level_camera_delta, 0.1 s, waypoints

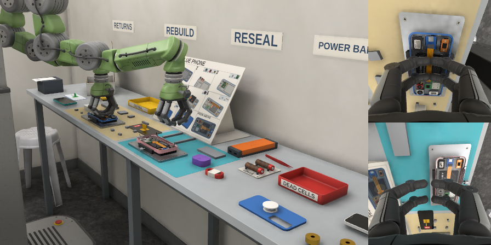R -34 398 1321, 0 100 0, -82 0 -57, 5, tips 18 -11 131, 18 11 131, -18 11 130, -18 -11 131. L -341 460 1657, 0 100 0, -80 0 -60, 0, tips 19 7 130, 18 -6 130, -18 -6 130, -18 6 131. Base. Camera 485, 0 28 96, 100 0 0

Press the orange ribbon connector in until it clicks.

R500500500500500500500t500500500i500499500m500500500r500500500 L500511500500501500501t500497499i500505498m500505498r500494498 B500499500
